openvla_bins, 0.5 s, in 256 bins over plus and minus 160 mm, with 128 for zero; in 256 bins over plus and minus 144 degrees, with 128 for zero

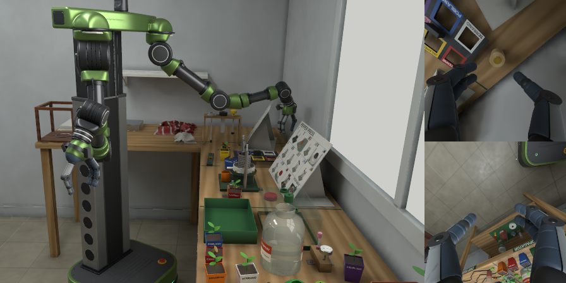R -418 141 1198, -2 96 27, 51 -22 83, 67, tips 0 -42 145, 12 41 147, -12 42 147. L 417 -66 2081, -4 96 27, 76 -14 63, 64, tips 0 41 145, 12 -40 147, -12 -40 147. Base. Camera 1451, 3 -96 -27

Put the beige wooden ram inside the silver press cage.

128 128 128 128 128 128 137 128 128 128 128 128 128 128 128 128 133 162 139 128 128 128 130 128 128 128 128 128 128 128 128 128 128 128 128
